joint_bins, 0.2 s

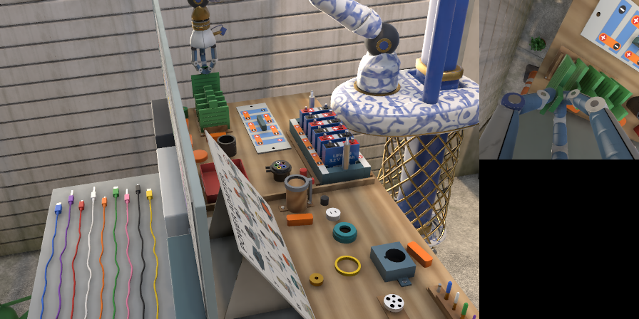R joints 16 48 10 54 -7 79 -98, 647 -116 163, 0 0 -100, -1 100 0, 2, tips 0 -13 145, 4 5 145, -6 5 143. Torso joints 532. Base. Camera 785 1513 838, -12 -83 -54, -98 18 -5

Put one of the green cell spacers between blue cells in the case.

126 120 129 119 129 145 129 81 128 128 128 128 128 128 128 128 128 128 128 128 128
